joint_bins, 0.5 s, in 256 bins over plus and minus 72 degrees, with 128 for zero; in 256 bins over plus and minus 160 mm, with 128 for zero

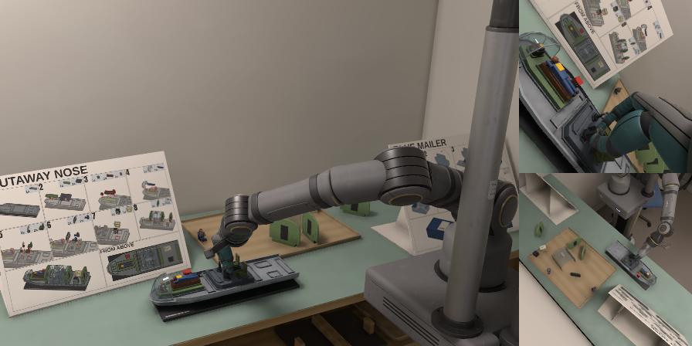R joints -103 63 -55 81 6 45 63, 357 424 83, 8 -20 -98, 100 3 8, 4, tips 14 27 104, 14 49 105, 6 38 53. Torso joints 577. Base. Camera -670 864 710, 84 -42 -34, -44 -90 2

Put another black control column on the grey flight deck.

128 128 128 128 128 127 128 0 128 128 128 128 128 128 128 128 128 128 128 128 128
